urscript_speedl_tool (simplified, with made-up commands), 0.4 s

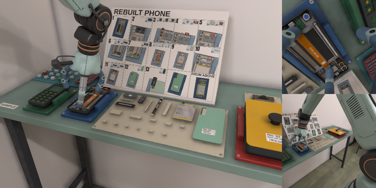R -198 351 662, -28 95 12, -12 -15 98, 101, tips 0 -59 147, 49 29 147, -51 31 147. Camera 397, -1 48 88, 100 2 0

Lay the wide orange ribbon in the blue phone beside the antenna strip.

speedl(in_tool([0.002, 0.000, -0.001, 0.00, 0.00, 0.00]), a=5)
rq_move(72)
set_thumb([0.000, -0.005, 0.000])
set_index([0.004, 0.004, 0.000])
set_middle([-0.005, 0.004, 0.000])
